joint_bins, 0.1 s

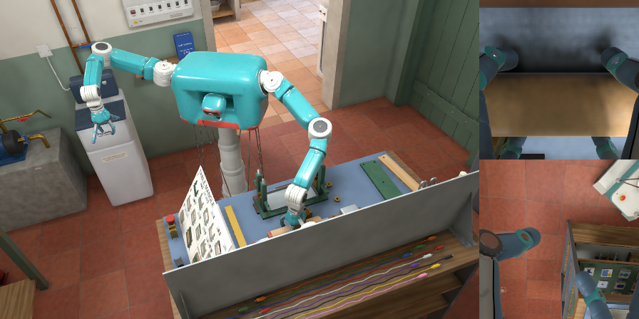R joints 85 109 -87 119 -75 81 120, 329 -480 282, -1 0 -100, 9 100 0, 46, tips 0 -29 123, 96 0 109, 0 30 123, -96 0 109. L joints 53 60 -67 66 -97 70 6, 510 458 38, 1 1 -100, 98 -18 1, 90, tips 0 52 124, 51 0 123, 0 -51 123, -51 0 124. Torso joints 568. Base. Camera 1427 597 1292, -69 -26 -67, -29 95 -8

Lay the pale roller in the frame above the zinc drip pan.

128 128 128 128 128 128 128 94 128 128 128 128 128 128 128 128 128 128 128 128 128 128 128 128 128 128 128 177 128 124 128 125 128 128 128 132 128 131 128 128 128 128 128 128
